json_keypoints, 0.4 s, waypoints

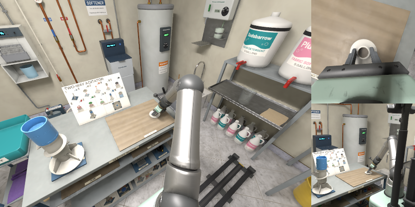R 612 -273 37, 48 22 -85, 41 -91 -1, 41. Base. Camera 4 105 736, 64 -41 -65, -54 -84 0
{"arm": {"points": [555.3, -299.5, 139.5, 599.9, -245.0, 37.7, 625.1, -300.3, 37.2]}, "base": [0.0, 0.0, 0.000]}

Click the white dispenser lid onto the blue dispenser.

{"arm": {"points": [555.7, -276.0, 190.0, 599.7, -225.4, 87.3, 622.7, -271.0, 87.3]}}
